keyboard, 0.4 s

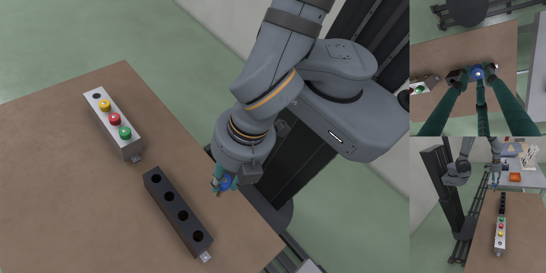R 105 522 246, 0 100 1, 93 0 -36, 33. Base. Camera 726, 10 82 57, 99 -12 0

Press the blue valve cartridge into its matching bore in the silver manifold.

> a69 r5 w61 x8
